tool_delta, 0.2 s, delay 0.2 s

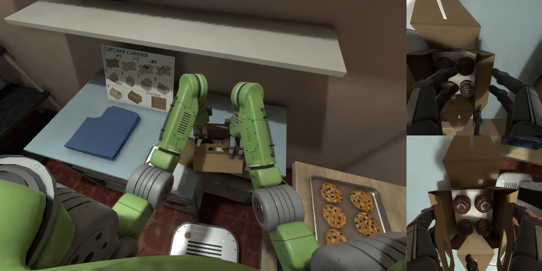R 130 610 368, 0 100 0, -6 0 -100, 124, tips 18 -70 146, 18 70 146, -18 70 146, -18 -70 147. L -3 604 432, 12 99 11, 6 -12 99, 60, tips 18 38 147, 18 -38 147, -18 -38 147, -18 37 147. Base. Head 8 57. Camera 760, 0 84 54, 100 0 0

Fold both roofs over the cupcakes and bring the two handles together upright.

R500500500500500500499t500500500i500499500m500500500r500500499 L519499496501500500501t500500500i500500500m500500500r500501500
